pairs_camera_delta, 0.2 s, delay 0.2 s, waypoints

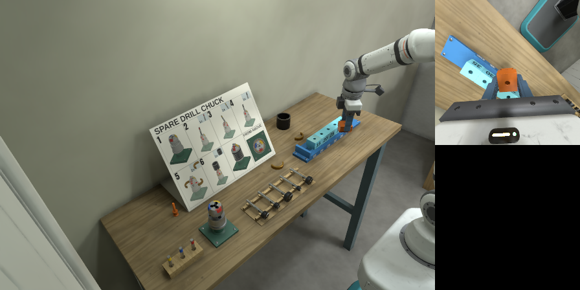R 485 -78 1154, 9 79 61, -10 62 -78, 39. Base. Camera 1690, -9 -78 -61

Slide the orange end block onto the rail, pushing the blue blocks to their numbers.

position x=+60 y=-66 z=+75 rotation rx=-2.7 ry=-26.1 rz=-20.5 grip=-10 | base forward=+0 left=+0 turn_left=+0.0
